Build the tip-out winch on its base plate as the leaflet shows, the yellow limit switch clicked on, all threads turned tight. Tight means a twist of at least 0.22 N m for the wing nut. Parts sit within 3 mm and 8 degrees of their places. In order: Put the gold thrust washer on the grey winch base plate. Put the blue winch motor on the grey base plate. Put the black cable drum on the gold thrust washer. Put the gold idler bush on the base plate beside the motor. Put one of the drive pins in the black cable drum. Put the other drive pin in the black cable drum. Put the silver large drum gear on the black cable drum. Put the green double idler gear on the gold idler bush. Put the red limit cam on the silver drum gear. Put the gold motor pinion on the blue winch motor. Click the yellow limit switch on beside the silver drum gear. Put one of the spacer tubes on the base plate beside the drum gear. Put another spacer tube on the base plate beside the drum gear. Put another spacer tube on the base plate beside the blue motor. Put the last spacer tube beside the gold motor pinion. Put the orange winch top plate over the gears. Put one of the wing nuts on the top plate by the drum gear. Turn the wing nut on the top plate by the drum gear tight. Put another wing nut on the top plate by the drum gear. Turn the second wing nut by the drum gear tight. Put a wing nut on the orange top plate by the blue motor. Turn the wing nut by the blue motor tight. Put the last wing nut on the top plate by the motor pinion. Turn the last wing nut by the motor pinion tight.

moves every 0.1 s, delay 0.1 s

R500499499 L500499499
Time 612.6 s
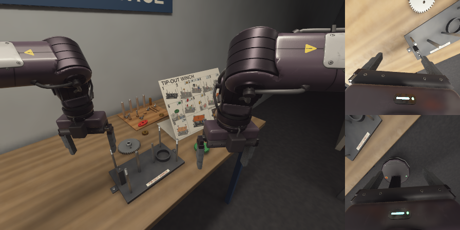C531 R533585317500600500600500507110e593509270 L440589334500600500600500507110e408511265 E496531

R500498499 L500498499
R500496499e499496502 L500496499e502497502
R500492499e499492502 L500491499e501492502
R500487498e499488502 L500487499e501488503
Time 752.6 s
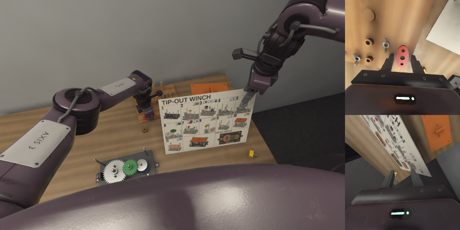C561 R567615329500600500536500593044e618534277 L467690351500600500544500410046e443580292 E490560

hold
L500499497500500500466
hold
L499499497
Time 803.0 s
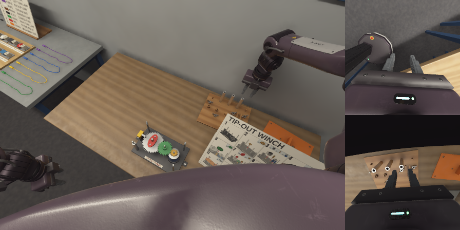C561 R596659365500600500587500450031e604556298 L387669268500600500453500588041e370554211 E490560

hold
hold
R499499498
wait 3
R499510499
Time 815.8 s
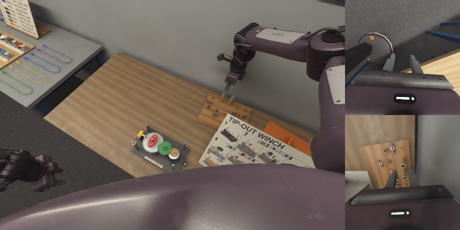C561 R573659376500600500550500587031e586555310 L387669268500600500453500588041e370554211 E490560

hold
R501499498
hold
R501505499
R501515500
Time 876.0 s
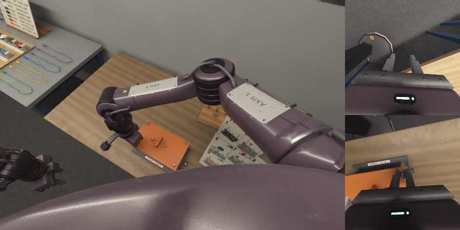C561 R458666303500600500421500562015e527573308 L388669269500600500453500588041e371554212 E490560

R502499499500528500500
R502499499500524500500
R502499499500522500500e495498499
R502499499500519500500
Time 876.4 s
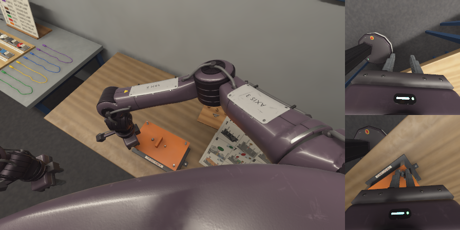C561 R458666304500600500451500587015e528574308 L388669269500600500453500588041e371554212 E490560

R502499499500512500500
hold
hold
R501499498500508500500e496499499
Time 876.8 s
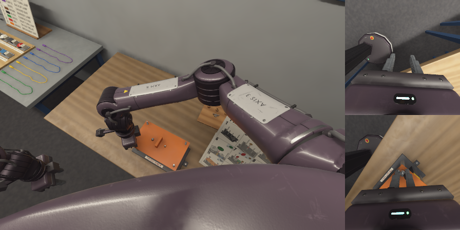C561 R458666304500600500471500596015e527573308 L388669269500600500453500588041e371554211 E490560

R501499498500514500500
R501499498500510500500
hold
hold
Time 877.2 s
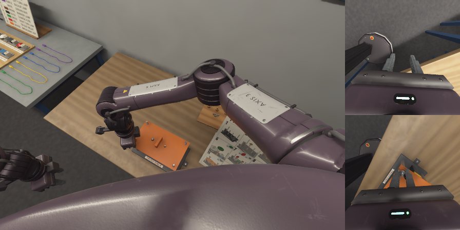C561 R458666303500600500482500598015e527573307 L388668269500600500453500588041e371554211 E490560

R502499499500508500500
R502499499500514500500e498500499
R502499499500511500500
hold
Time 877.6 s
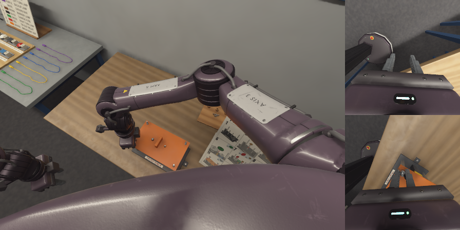C561 R458666303500600500491500600015e527573307 L388668269500600500453500588041e371554211 E490560

hold
R501499498500502500517
hold
hold
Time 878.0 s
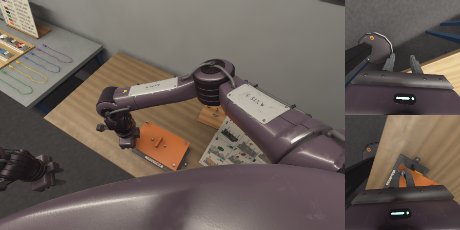C561 R458666304500600500494500600015e527573307 L388668269500600500453500588041e371554211 E490560

hold
hold
hold
R502488500
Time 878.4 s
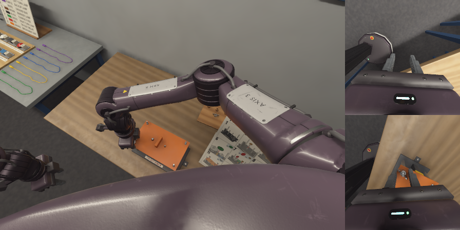C561 R457666303500600500495500600032e527573308 L388668269500600500453500588041e371554211 E490560

R504475502e502482506
R513471508500502500500e509466512
R524473515500504500500e516463514
R538480525500506500500e532473515
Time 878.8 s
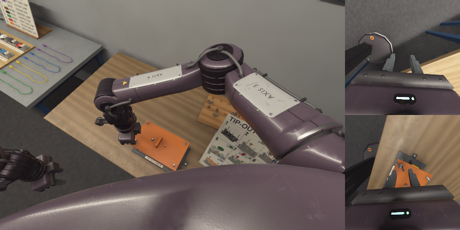C561 R461656306500600500497500600032e529565311 L388669269500600500453500588041e371554212 E490560

R547488532499507500497e542485513
R552496534499508500500e547494509
R552500535500508500500e546496505
R551504534500508500500e543498502
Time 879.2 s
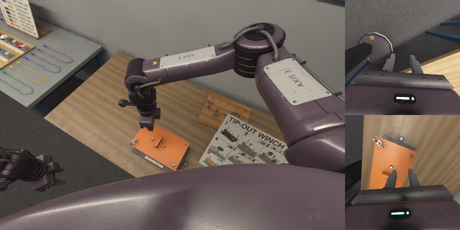C561 R481653320500600500509500600031e547558316 L388669269500600500453500588041e370554212 E490560

R550504534500507500497e539496500
R550505534500507500500
R551507534500508500500
R551510534500508500500
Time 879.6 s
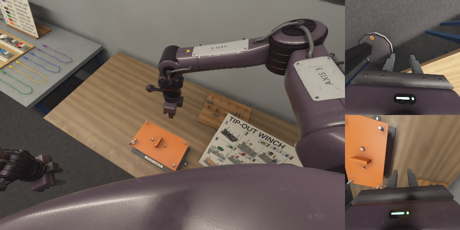C561 R503654335500600499520501598026e566555316 L388668269500600500453500588041e370554211 E490560

R551511534500508500500
R550511534501508500500
R550512534501508499500e513501496
R550513533500507499500
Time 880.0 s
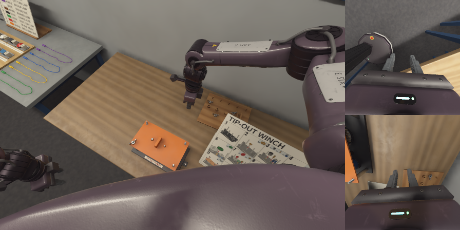C561 R525660350500600499532501595026e578557313 L388668268500600500453500588041e370554211 E490560

R549514534500507500500
R548516533500508500500
R548517531501508500500
R541517527501506500500
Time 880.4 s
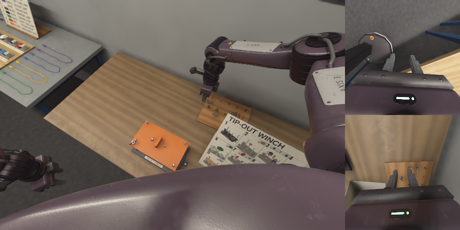C561 R546666366500600499543501590026e581559311 L388669268500600500453500588041e370554211 E490560

R532517521501505500500
R519515513
R509514505
R503509500
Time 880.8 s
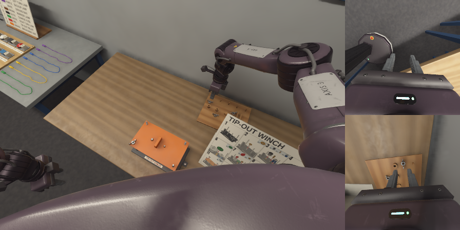C561 R558674374500600499548501588026e577566312 L387668268500600500453500588041e370554211 E490560

R501504499
R501502498500501500500
hold
hold
